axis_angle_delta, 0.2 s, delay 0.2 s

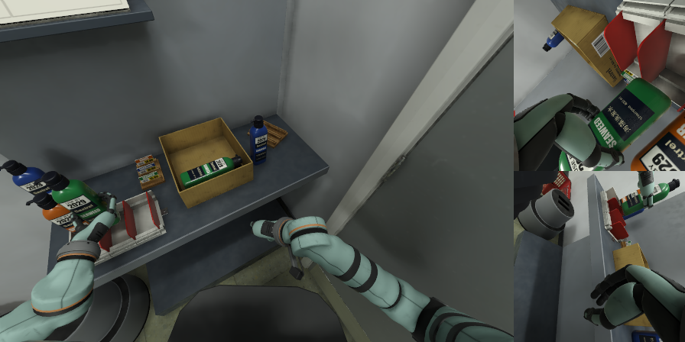R 322 -14 860, 32 -7 -94, 29 96 3, 15, tips 12 26 104, 18 53 105, 4 53 105. L 327 414 988, 63 77 -7, -78 63 1, 52, tips 14 -6 105, 19 -70 105, 5 -71 105. Base. Head 1 48. Camera 106 3 1420, 62 1 -79, 2 -100 0

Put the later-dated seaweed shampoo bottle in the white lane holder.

right position: 0.0 0.0 0.0; gripper: 1.5; thumb: 0.0 0.0 0.0; index: 0.0 0.0 0.0; middle: 0.0 0.0 0.0
left position: 2.4 1.5 -3.1; rotation: -0.07 -0.68 0.73 0.7; gripper: 3.7; thumb: 0.2 -4.3 -1.2; index: -0.2 2.7 -0.6; middle: -0.1 1.5 -0.3
base: 0.0 0.0 0.0
